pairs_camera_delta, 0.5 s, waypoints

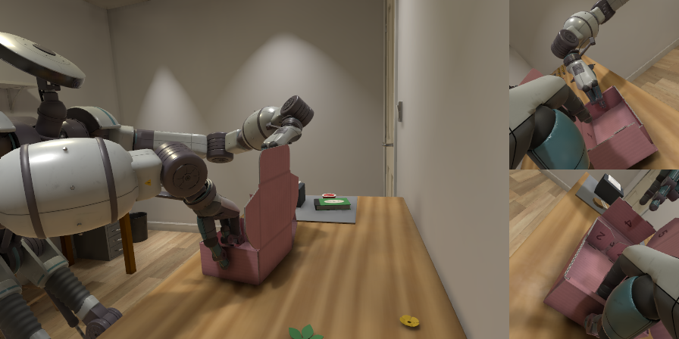R -61 197 699, 17 98 11, 47 -18 86, 0, tips 21 48 152, 24 73 154, 9 56 78. L 57 31 916, -3 100 -5, 47 6 88, 66, tips 21 1 153, 21 -116 157, 8 -54 93. Base. Camera 351, -6 -99 -16

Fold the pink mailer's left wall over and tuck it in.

R: position x=+0 y=+0 z=+0 thumb thumb_x=+1 thumb_y=+9 thumb_z=-3 index index_x=+2 index_y=-11 index_z=-4 middle middle_x=+0 middle_y=-1 middle_z=+0 | L: position x=+6 y=-4 z=+20 rotation rx=-6.7 ry=-0.8 rz=+1.1 grip=-24 thumb thumb_x=+0 thumb_y=-20 thumb_z=+0 index index_x=+0 index_y=+12 index_z=-2 middle middle_x=+0 middle_y=+0 middle_z=+0 | base forward=+0 left=+0 turn_left=+0.0
